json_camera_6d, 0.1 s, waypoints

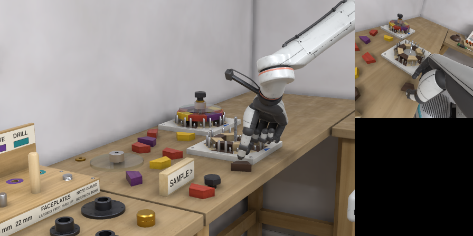R 193 92 1578, -32 92 24, 35 -12 93, 24, tips 21 35 177, 22 99 178, 9 62 105, -14 57 94, -30 56 85. Base. Camera 503, -1 -97 -22
{"arm": {"position": [0.193, 0.092, 1.578], "rotation": [-0.880, -0.380, 0.285, 0.354, -0.123, 0.927], "gripper": 0.024, "thumb": [0.021, 0.035, 0.177], "index": [0.022, 0.099, 0.178], "middle": [0.009, 0.062, 0.105], "ring": [-0.014, 0.057, 0.094], "little": [-0.030, 0.056, 0.085]}, "base": [0.000, 0.000, 0.000]}

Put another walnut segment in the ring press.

{"arm": {"position": [0.191, 0.097, 1.575], "rotation": [-0.882, -0.374, 0.287, 0.350, -0.112, 0.930], "gripper": 0.025, "thumb": [0.021, 0.034, 0.177], "index": [0.021, 0.099, 0.178], "middle": [0.009, 0.062, 0.105], "ring": [-0.014, 0.057, 0.093], "little": [-0.030, 0.056, 0.085]}, "base": [0.000, 0.000, 0.001]}
